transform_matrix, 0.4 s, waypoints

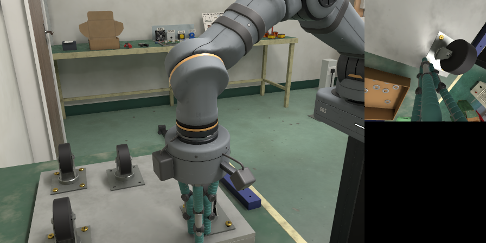R 598 209 826, -4 -9 -99, -34 -93 10, 14. Base. Camera 754 651 1215, -26 -90 -36, -96 29 -2
matrix: 0.939 -0.342 -0.045 0.598 -0.345 -0.934 -0.091 0.209 -0.011 0.100 -0.995 0.826; gripper: 0.014
base: 0.000 0.000 0.000

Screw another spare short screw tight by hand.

matrix: 0.304 -0.948 -0.091 0.604 -0.953 -0.303 -0.026 0.204 -0.003 0.094 -0.996 0.826; gripper: 0.000
